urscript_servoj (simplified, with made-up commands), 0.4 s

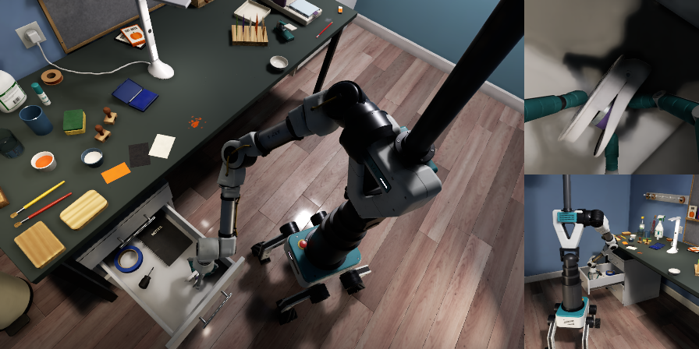R joints 54 21 -108 67 43 -40 -44, 558 -87 335, 18 8 -98, -50 87 -2, 49, tips 0 -37 199, 23 13 199, -26 15 199. Torso joints 244. Base. Camera 555 230 1719, -27 -44 -85, -92 37 11
servoj([0.9367, 0.3632, -1.8854, 1.1656, 0.7521, -0.6983, -0.7704])
rq_move(183)
set_thumb([0.000, -0.037, 0.199])
set_index([0.023, 0.013, 0.199])
set_middle([-0.026, 0.015, 0.199])
set_torso([0.244])
set_base([0.000, 0.000, 0.0000])

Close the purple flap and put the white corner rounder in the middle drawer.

servoj([0.9362, 0.3603, -1.8860, 1.1607, 0.7561, -0.6971, -0.7728])
rq_move(162)
set_thumb([0.000, -0.043, 0.199])
set_index([0.032, 0.018, 0.199])
set_middle([-0.034, 0.019, 0.199])
